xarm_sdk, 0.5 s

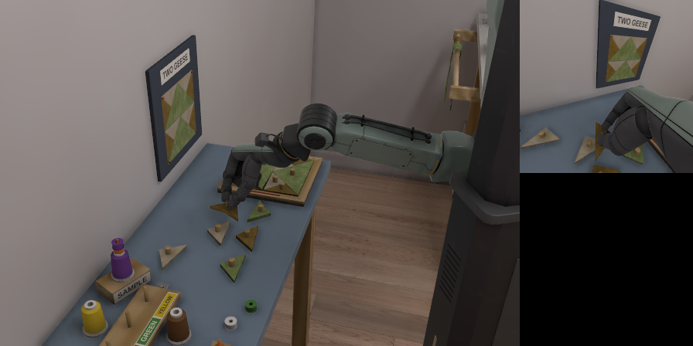R 249 433 927, -14 46 -88, 96 29 0, 0, tips 19 43 148, 21 71 150, 8 53 84, -13 49 75. Base. Camera -757 566 1603, 84 -16 -52, -19 -98 -1
arm.set_servo_cartesian([248.7, 433.1, 927.0, -180.0, -28.8, 106.8])
arm.set_gripper_position(0)
arm.move_thumb(19.3, 43.5, 148.3)
arm.move_index(21.2, 71.2, 150.3)
arm.move_middle(8.3, 52.9, 84.0)
arm.move_ring(-13.4, 48.8, 74.6)
base.move(0.0, 0.0, 0.0)

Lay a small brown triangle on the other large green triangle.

arm.set_servo_cartesian([326.4, 402.2, 926.9, -181.1, -29.9, 119.5])
arm.set_gripper_position(3)
arm.move_thumb(19.2, 45.1, 147.8)
arm.move_index(21.3, 68.6, 149.6)
arm.move_middle(8.2, 52.8, 84.4)
arm.move_ring(-13.4, 48.8, 74.8)
